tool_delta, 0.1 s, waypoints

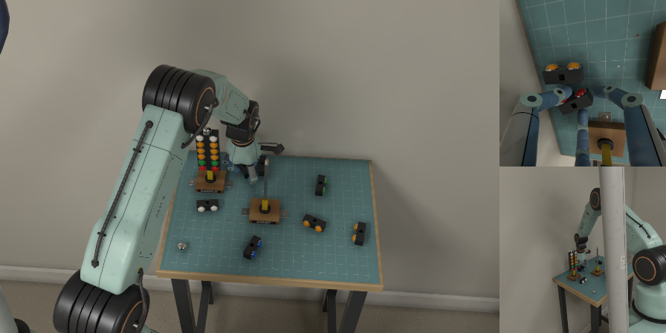R -6 1127 979, 7 99 16, -63 17 -76, 39, tips 0 -28 147, 24 14 147, -24 14 146. Base. Camera 1149, 0 75 66, 100 0 0

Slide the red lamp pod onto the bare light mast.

R500500503500500500501i500500500m500500500 B500500500
